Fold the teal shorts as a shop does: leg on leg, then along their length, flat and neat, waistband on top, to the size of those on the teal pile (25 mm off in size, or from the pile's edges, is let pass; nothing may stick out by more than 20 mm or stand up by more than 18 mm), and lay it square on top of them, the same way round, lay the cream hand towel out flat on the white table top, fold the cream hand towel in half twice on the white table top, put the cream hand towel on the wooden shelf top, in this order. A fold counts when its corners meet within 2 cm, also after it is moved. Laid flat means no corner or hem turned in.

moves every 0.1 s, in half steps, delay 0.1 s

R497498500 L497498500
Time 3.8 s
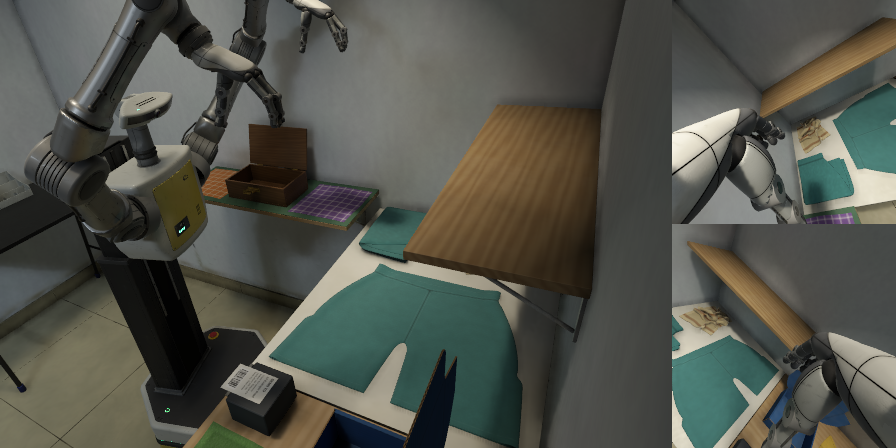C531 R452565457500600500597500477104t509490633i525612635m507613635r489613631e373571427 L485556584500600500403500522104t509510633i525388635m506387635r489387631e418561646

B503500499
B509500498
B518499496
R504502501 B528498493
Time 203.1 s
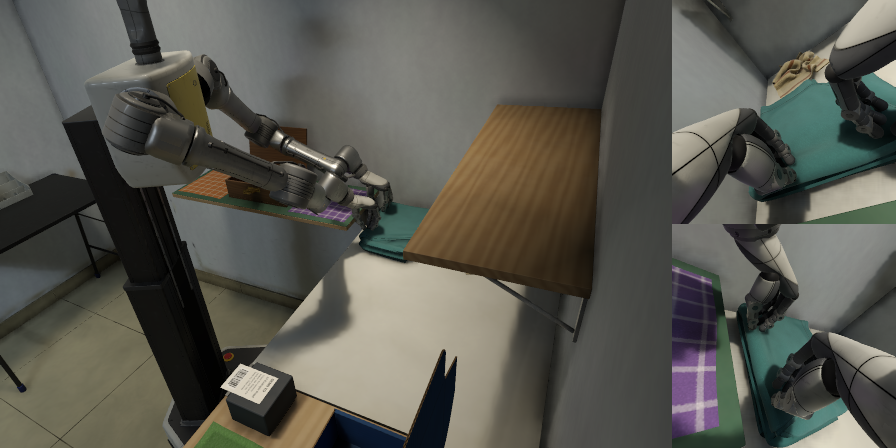C531 R508710583506600502594493532005t517540635i525560635m507561635r488561631e461622495 L524710613507600498404508527004t517460635i524439636m506440636r489439631e416634647

R497518498 L498518496500500500500
R497512498 L497512498
R500504497 L498506499
Rt500500499
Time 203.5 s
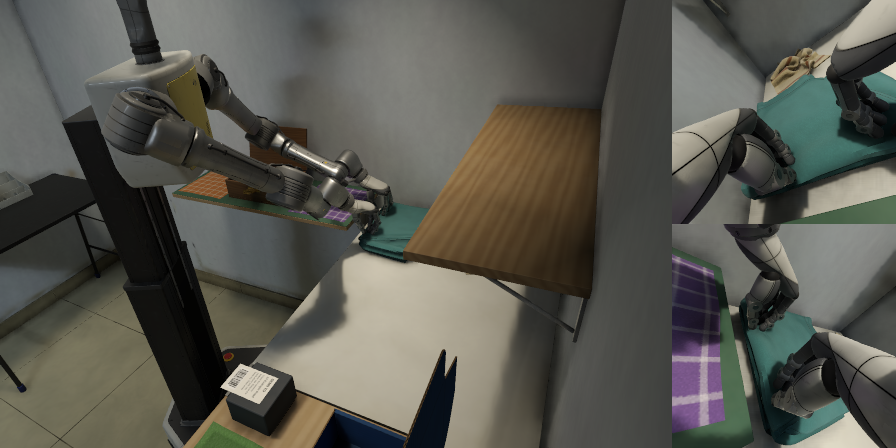C531 R508714583506600502594493532004t517540635i524561635m507561635r488561631e458624497 L524714613507600498404507527004t517460635i524439636m506440636r489439631e416636644

hold
Ri501500500
Lm501499500
L497498498i501500500
R498496499 L497496498
R498490499 L498492499i501500499
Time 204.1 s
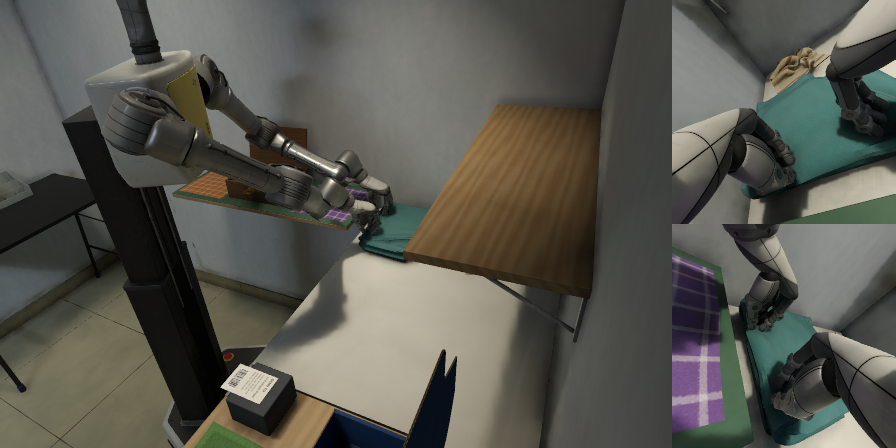C531 R509714583507600502594493532005t517540634i525561635m507561635r488561631e458624497 L524714613507600498404507527004t517459635i525439636m507439635r489439631e416636644

R497482498t500501500 L498486499m500500499
R497474498 L500480497m499500500
R498470499i499500500 L497476498
R497470498 L498476499i499500501
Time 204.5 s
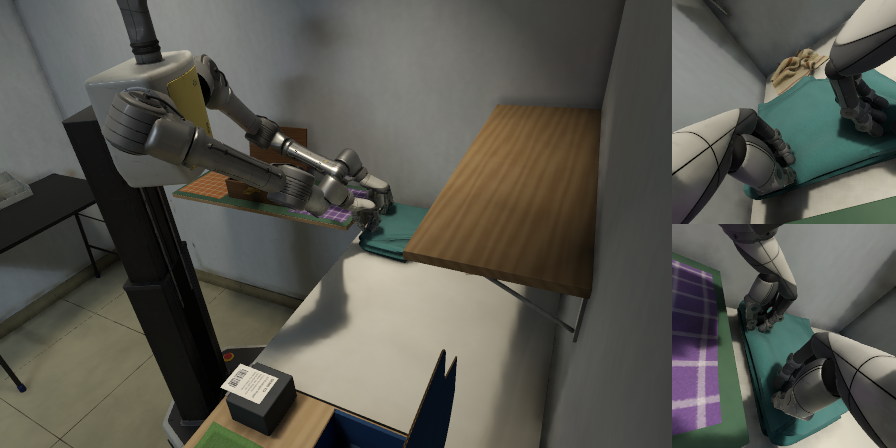C531 R509711583507600502595493532004t517541634i525561635m507561635r488561631e460623496 L524712613507600498404507527004t517460635i526440635m507439635r489439631e416635645

R496472495 L498480496
R497476490 L497484493
R496480485500502500500e515488486 L494486491
R493482475500504500500e515488479 L492486487
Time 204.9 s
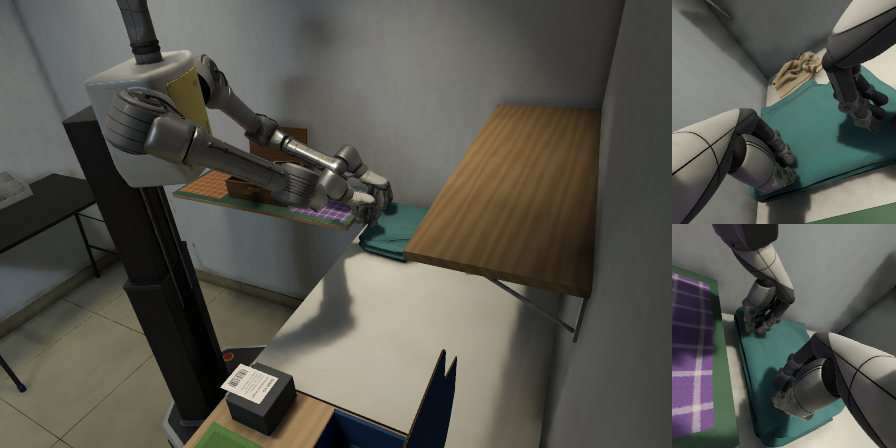C531 R508706582507600502594493532004t517541634i524561635m507561635r488561631e463621493 L524708613507600498404507527004t517460635i525439636m506439635r489439631e416634647

R491484469500504500500e515492472 L491488486
R492486463500504500500 L488490482
R491486461500504500500 L488492479
R492486460500506500500 L488492479
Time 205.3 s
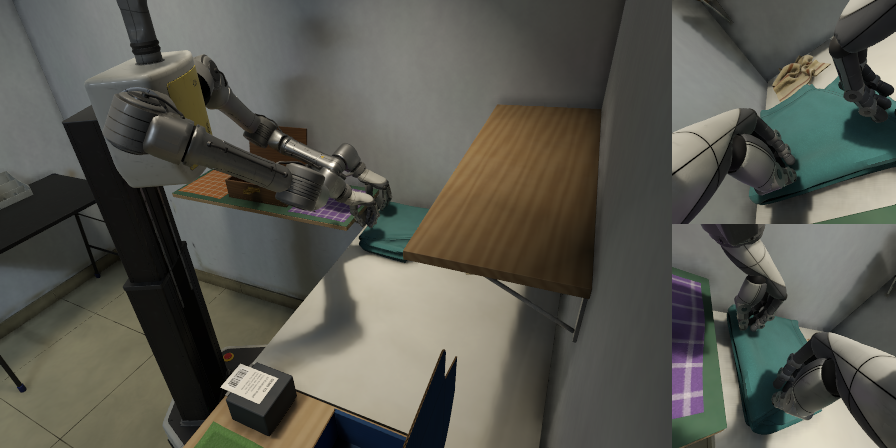C531 R507702576507600502595493529004t517541634i524561635m507561635r488561631e466619486 L522706610507600498404507527004t517460635i525440636m506439635r489439631e414635647

R492488460500506500500 L486494478
R494488464500506500500 L486496478
R495488466e510490475 L488498476
R497488466499504502500 L488502476
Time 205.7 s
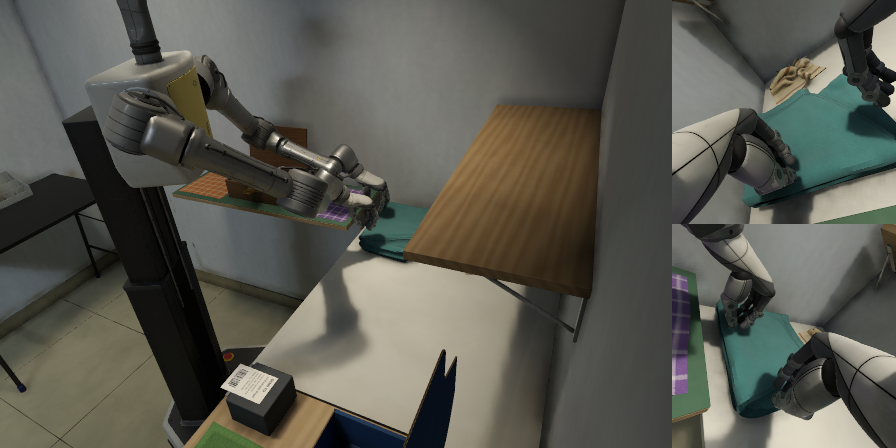C531 R506700568507600502596492525004t517541634i524561635m507561635r488561631e468619478 L520705606507600498404507527004t517460635i525440636m506439635r489439631e412636646

R500488466499506502500 L486506475
R502488467500506500500 L484508474e498510489
R502488467500506500500 L486508475
R502490467500506500500 L488510479
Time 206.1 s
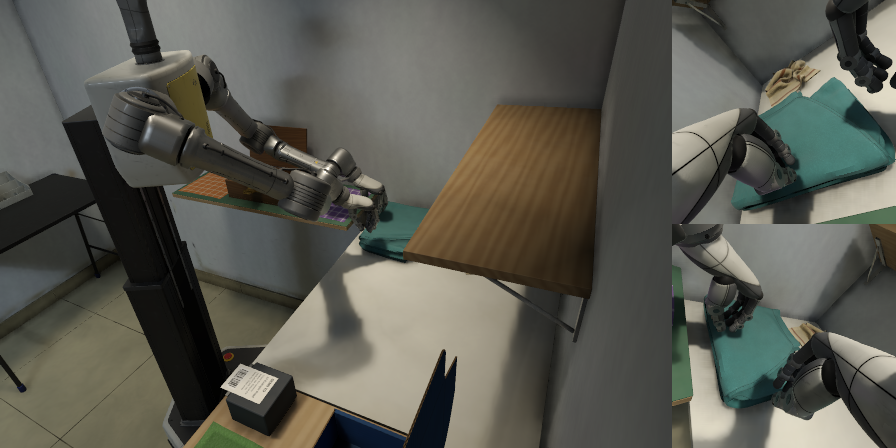C531 R506698561507600502597493522004t517541634i524561635m507561635r488561631e470617472 L517707601507600498404507527004t517460635i525440636m506439635r489439631e411639643

R503492465500506500500 L492512487
R503492468500506500500 L495516494
R505492469500506500500e507492480 L497518498
R507492473500506500500 L498518499
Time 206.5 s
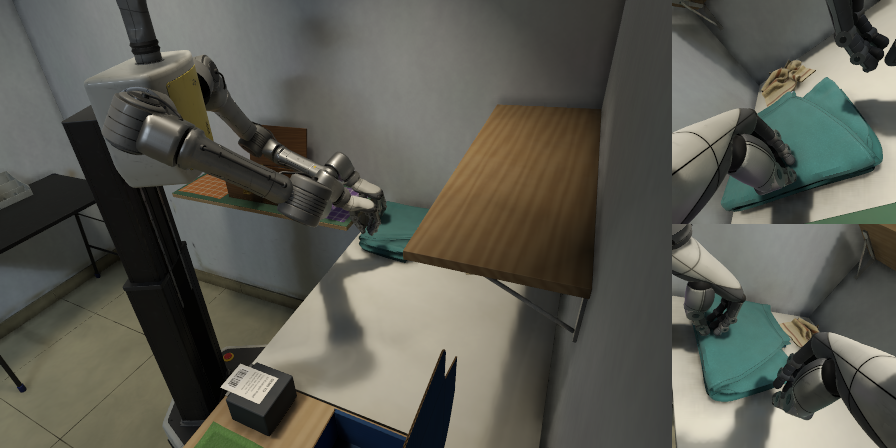C531 R507696554507600501598493517004t517541634i524561635m507561635r488561631e470617465 L516710598507600498404507527004t517460635i525440636m506439635r489439631e410641641

R506494477 L498516499
R503496482500504500500 L498512499
R501496488 L498508499
L498502499
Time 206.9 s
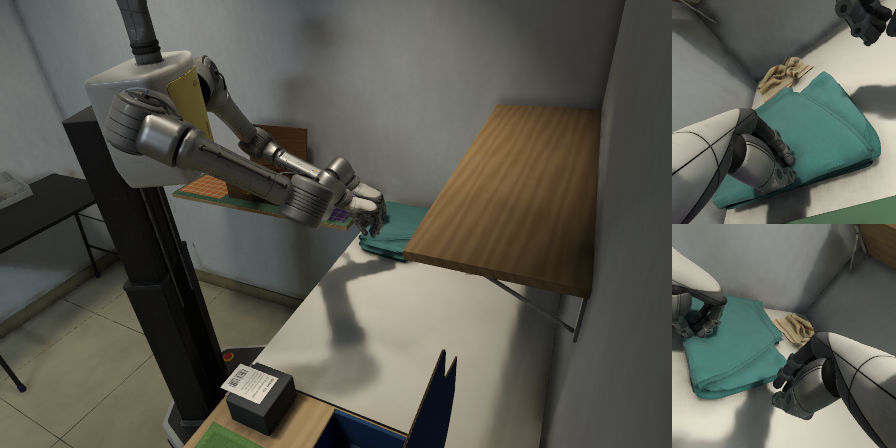C531 R509695550507600501599493514004t517541634i524561635m507561635r488561631e471616462 L516714598507600498404507527004t517460635i525440636m506439635r489439631e410642639

hold
hold
Lm501500500
R501498496t499496500i500504500m500504500r500504500 L498492499t499503500i501496500m501497500r500497500
R506494495t499492500i500507500m500507500r500508500 L498482496t499508499i501492499m501492500r500493500
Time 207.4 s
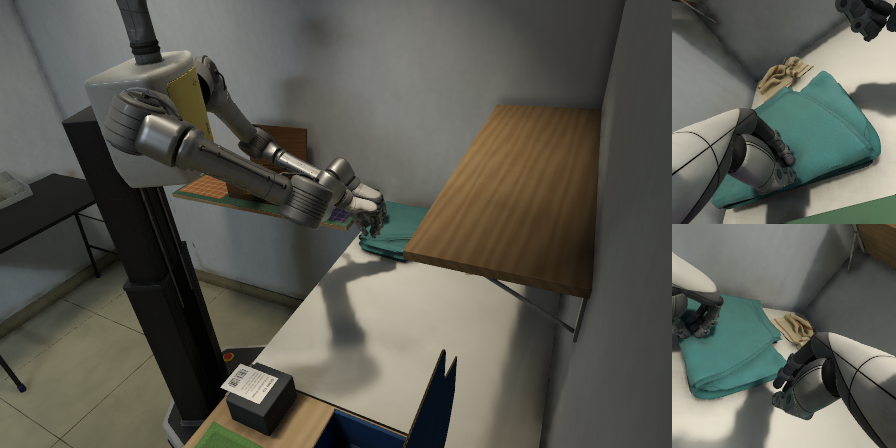C531 R509695549507600501599493513004t517541634i524561635m507561635r488561631e471616462 L516714598507600498404507527004t517460635i525440636m506439635r489439631e410643639

R514490491t498489500i500510500m500510500r500510500 L499468494t498510500i500488499m500489500r500490500
R519484487t498489500i500511500m500511500r500511500 L503454490t498511500i500489500m500489500r500489500
R526480481t498489500i500512500m500511500r500511500 L509444487t498510500i500490500m499490500r500489500
R531478481500498497500t498490500i500511500m500510500r500510500e513476489 L519442487t498511500i500490501m500490500r500489500
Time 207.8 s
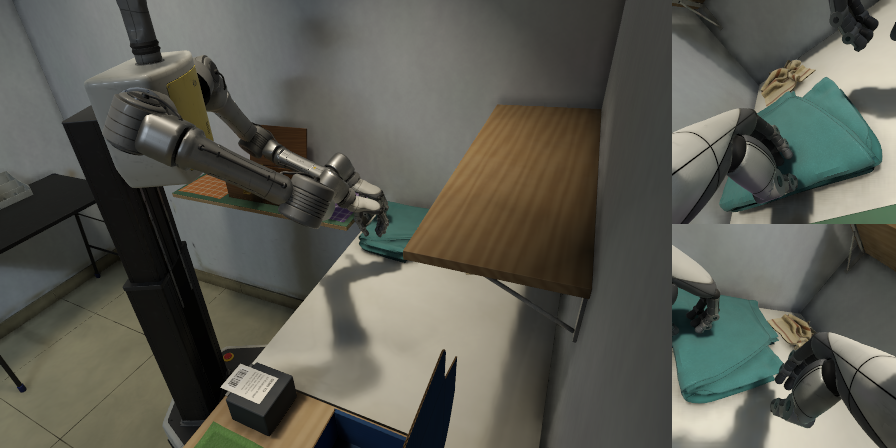C531 R512693548507600501599493513024t515530634i524571635m507571635r488572631e472615460 L516708597507600498404508527024t515469634i525429635m507429635r489429631e410641641

R536476481 L530444482498500499500
R536474484501498496500 L539448476498502496500m500496500
R537472487502498494500 L549448473499502494500i500499500
R537472487501496491500 L554450470499504494500
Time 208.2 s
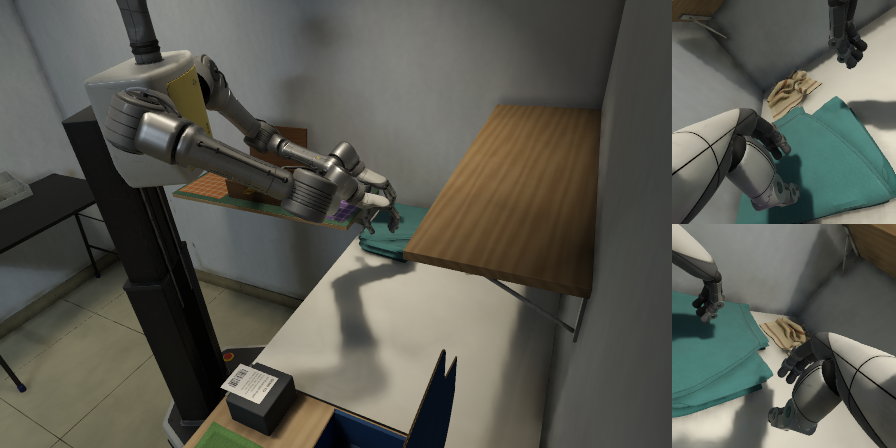C531 R520689544509600501599491514044t514521634i524581635m507581635r488581631e475610457 L523697594508600497404509527044t514479634i525419636m507419635r489419631e416638642

R537472487501496491500e510480490 L558454468499504494500
R537470487501496491500e510478493 L561454467499502494500
R539468486501496491500e509478491 L558452470498502496500
R542468486502496494500e509478491 L554452473498502496500
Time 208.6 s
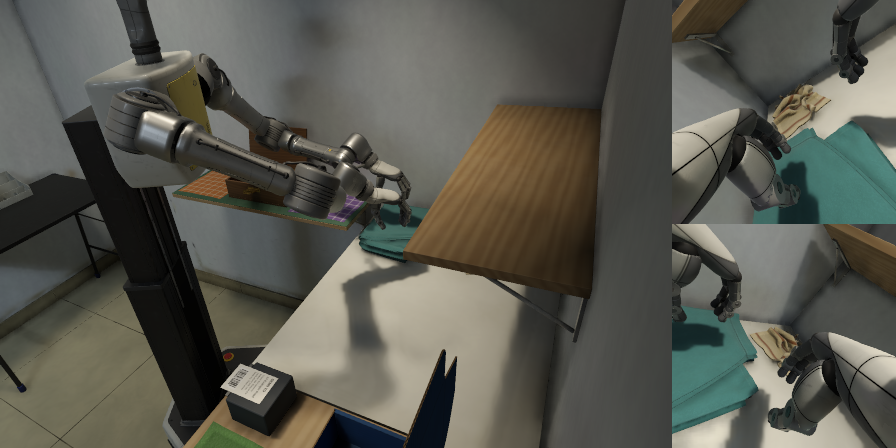C531 R529683542515599502597485517044t514521634i524582635m507581635r488581631e477606455 L536687588512599496405513529045t514480634i525419636m507419635r489418631e428636638

R544468487502496494500e509480494 L551454473
R544464487502496494500e509478494 L553452474500502497500
R545464486502498494500e509476494 L554452477
R548462485501498496500 L554452480500502497500
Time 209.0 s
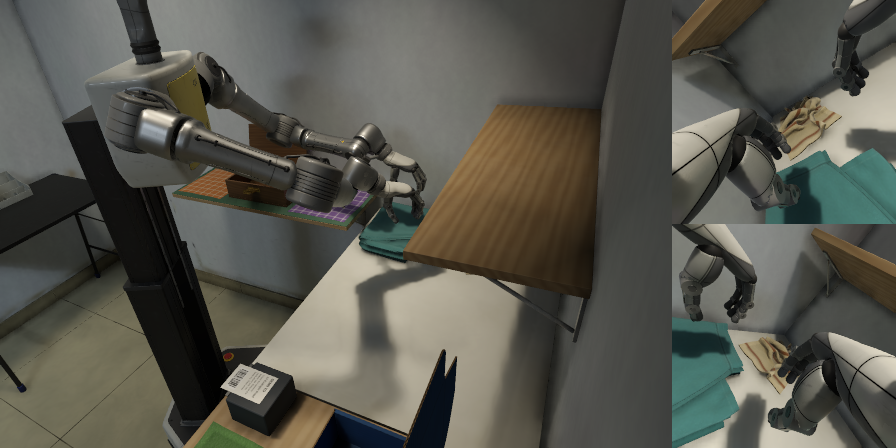C531 R539676540519598504596481520044t514521634i524582635m507581635r488581631e478601453 L548677582514599495406515530045t514480634i525419636m507419635r489418631e439631634

R551460487501496496500 L554454480
R551458487501496496500 L556454481500502497500
R551458487501498496500 L556454481
R554456487502498494500e510472507 L556454484500502497500
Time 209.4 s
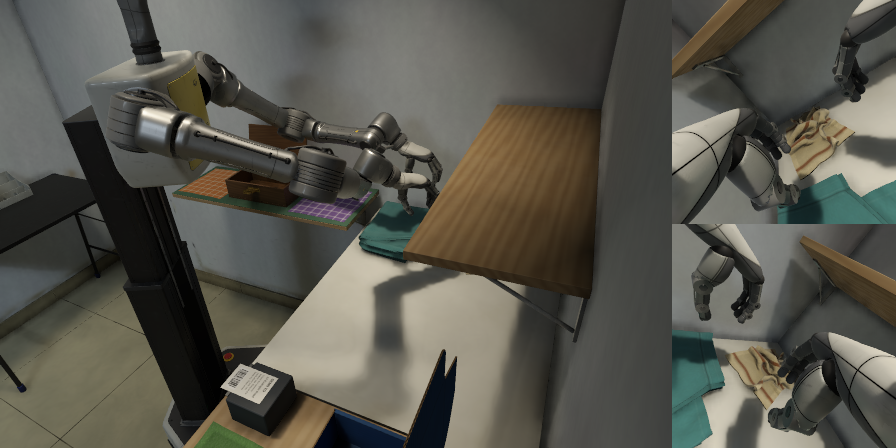C531 R550668538522598504595478522044t514521634i524582635m507581635r488581631e481595452 L560668578515599494406516532045t514480634i525419636m507419635r489418631e451626630

R551458487502496497500 L552458486
R547460489502496497500 L548462488
R536468491 L538468488501500498500
R527474493 L529474491
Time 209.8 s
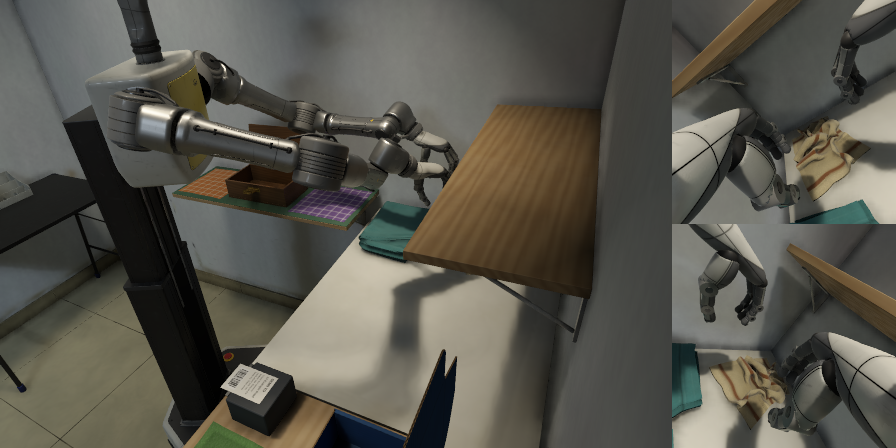C531 R562660535524597506594475524044t514521634i524582635m507581635r488581631e482589453 L572660575515599494407517533045t514480634i525419636m507419635r489418631e461619624

R516484494500500497500 L515484493
L504492498500500497500
hold
hold
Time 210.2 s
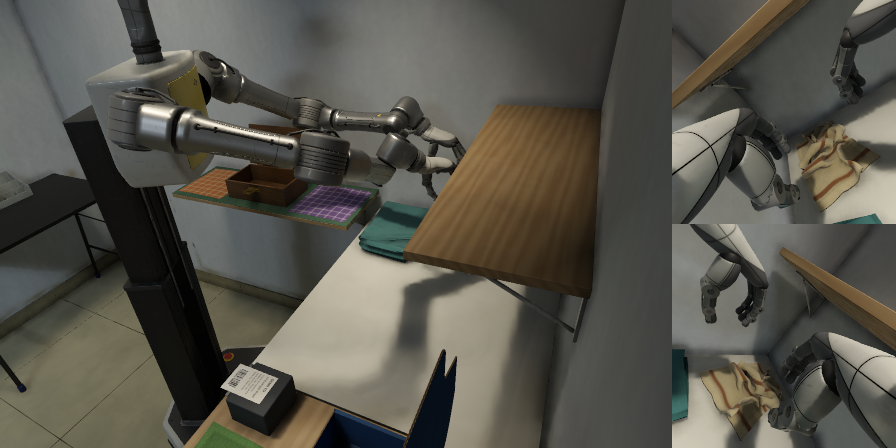C531 R566657535525597506593474524044t514521634i524582635m507581635r488581631e483587453 L577656574516598494407517533045t514480634i525419636m507419635r489418631e464616621

hold
R497498498
hold
L495498496
hold
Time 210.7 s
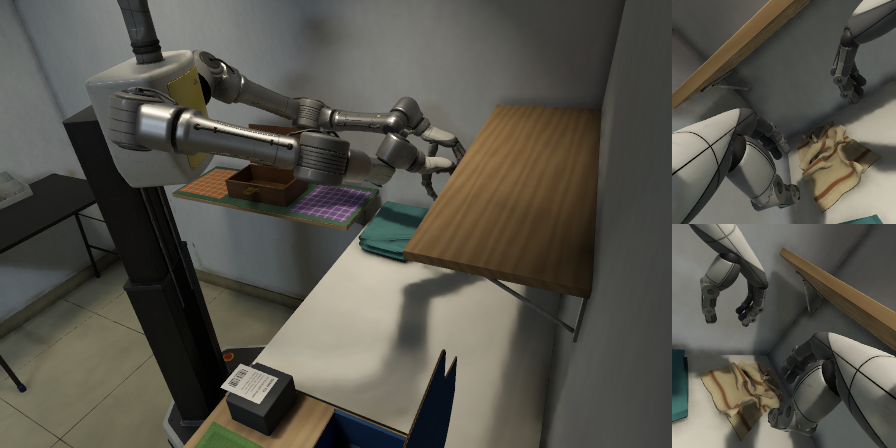C531 R566657535525597506593474524044t514521634i524582635m507581635r488581631e483588453 L577657575517598494407518533045t514480634i525419636m507419635r489418631e464616621

hold
hold
R497500498 L497500498
R497508498e503508507 L497508498e508502496
R497520498e503520507 L497520498e510516497
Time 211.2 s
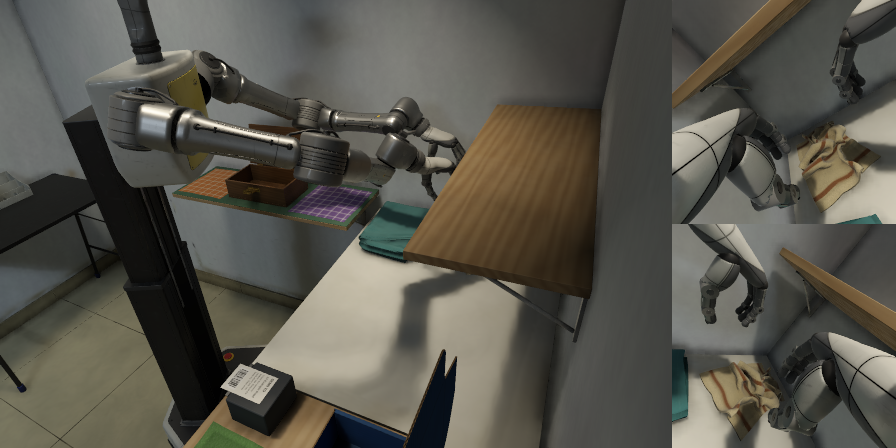C531 R566657535525597506593474524044t514521634i524582635m507581635r488581631e483588453 L577657574517598494407518533045t514480634i525419636m507419635r489418631e464616621

R498532499e501536506 L498530499e509530494
R498540499e500546507 L500540497e507538490
R498548499e497552508 L498548499e505542489
R497548498e498550506 L497548498e504542491
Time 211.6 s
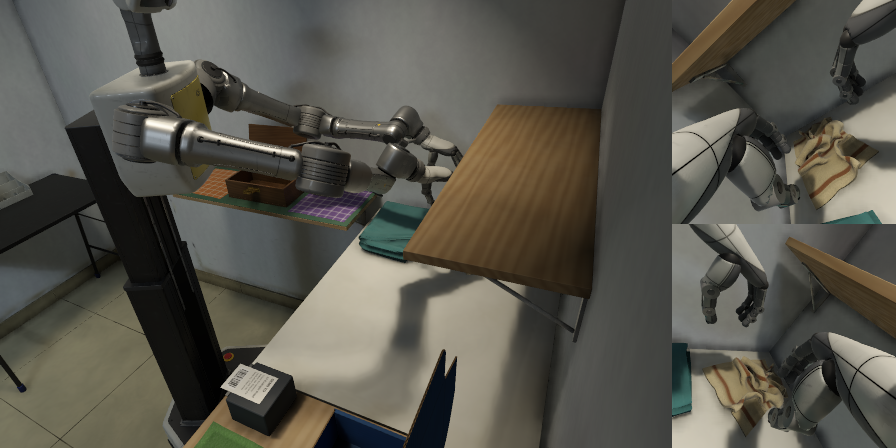C531 R566665535525597506593474524044t514521634i524582635m507581635r488581631e483594454 L577665574517598494407518533045t514480634i525419636m507419635r489418631e464622622

R497542498e499546504 L497542498e506540492
R497538498e499544504 L497538498e506540492
R497538498e499544504 L496538499e506540492
R497536498e499542504 L496536499e506538492
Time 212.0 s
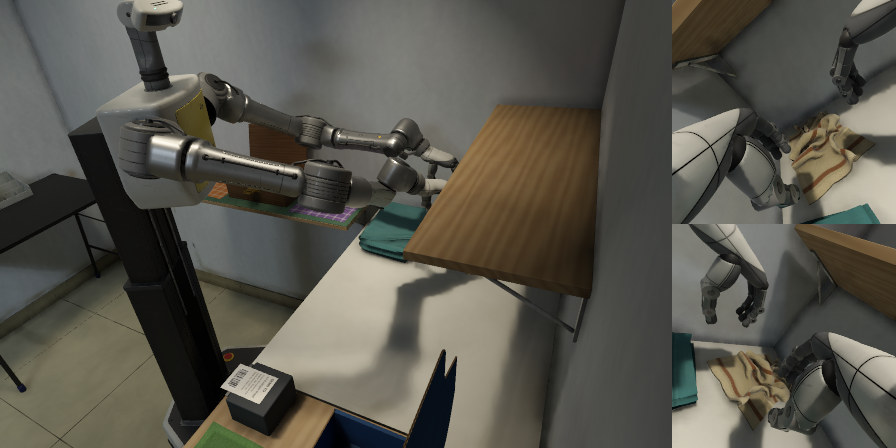C531 R566675535525597506593474524044t514521634i524582635m507581635r488581631e483604454 L577675574517598494407518533045t514480634i525419636m507419635r489418631e464632621

R497534498e501540506 L497534498e506536492
R497538498e501542506 L497536498e506536492
R497538498e501542506 L497536498e506536492
R498534499e501542506 L498534499e507536493
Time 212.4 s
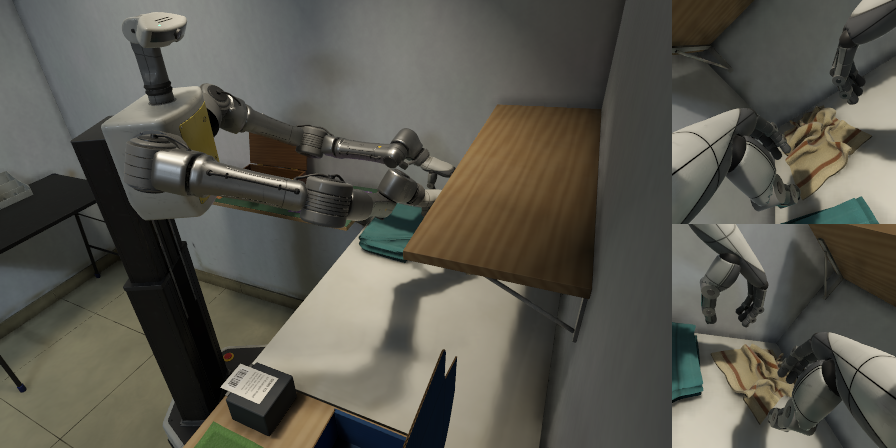C531 R566684535525597506593474524044t514521634i524582635m507581635r488581631e483612454 L577683574517598494407518533045t514480634i525419636m507419635r489418631e464640621

R498538499e501544506 L498538499e506538492
R497540498e499546504 L497540498e506540492
R497538498e499544504 L497538498e506538492
R497536498e501542506 L497536498e506538492
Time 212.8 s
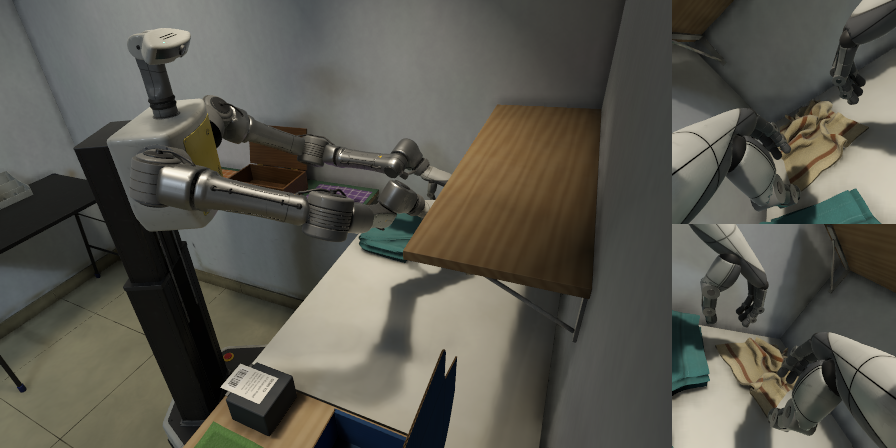C531 R566692535525597506593474524044t514521634i524582635m507581635r488581631e483621454 L577692574517598494407518533045t514480634i525419636m507419635r489418631e464649621

R498536499e501540506 L497534498e505538494
R498538499e501544506 L497538498e505538494
R498536499e499542504 L498536499e506536495
R497528498e502536501 L498528499e508534496
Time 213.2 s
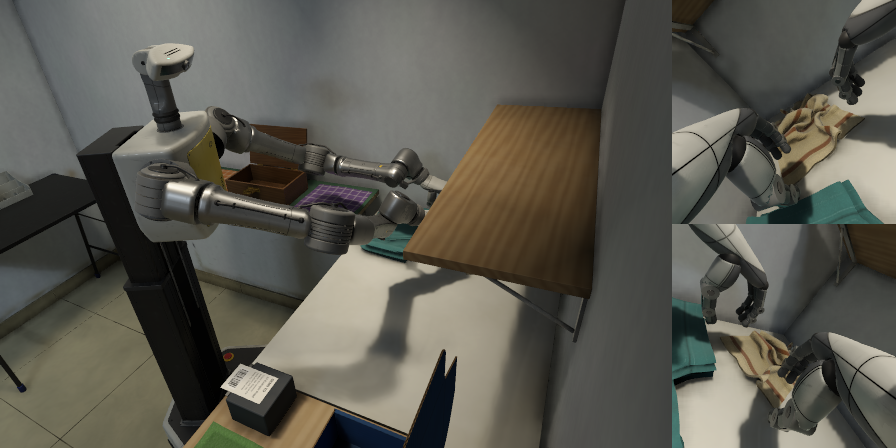C531 R566701535525597506593474524044t514521634i524582635m507581635r488581631e483630454 L577701574517598494407518533045t514480634i525419636m507419635r489418631e464658621

R497516498e502524501 L498516499e508524496
Le506510495
hold
hold
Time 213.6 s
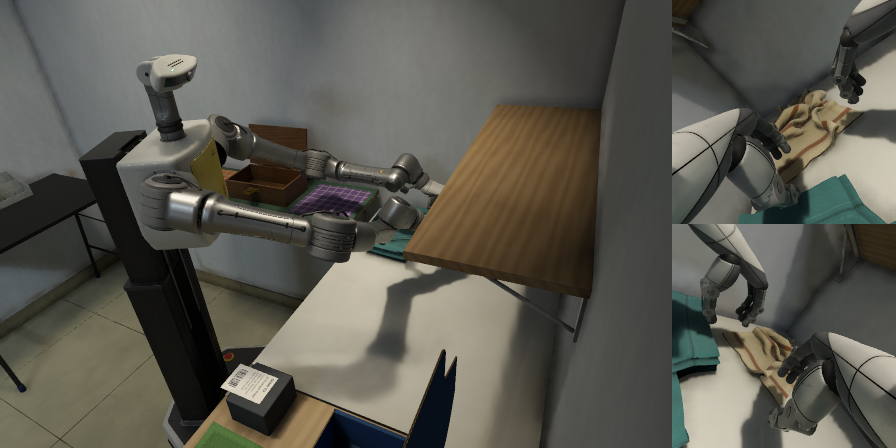C531 R566704535525597506593474524044t514521634i524582635m507581635r488581631e483634453 L577704574517598494407518533045t514480634i525419636m507419635r489418631e464663622

hold
hold
B501500500
B508502500
